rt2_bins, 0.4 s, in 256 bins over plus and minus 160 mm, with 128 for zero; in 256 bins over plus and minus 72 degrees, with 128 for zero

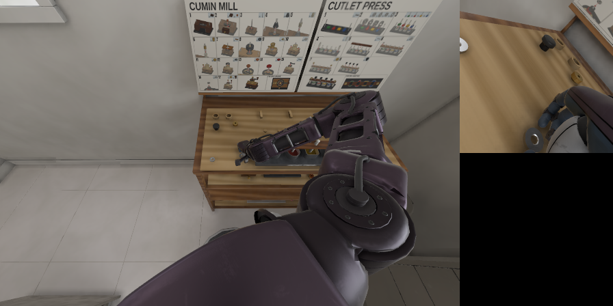R 402 -269 10, 1 0 -100, 99 -17 0, 18, tips 14 19 90, 14 62 91, 5 37 62, -8 34 56, -18 33 50. Base. Head -30 57. Camera 111 -38 609, 47 -27 -84, -50 -87 0

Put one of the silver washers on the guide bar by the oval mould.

0 128 128 128 128 128 128 216 128 128 128 128 125 128 128 128 128 128 128 128 128 128 128 128 128 128 128 128
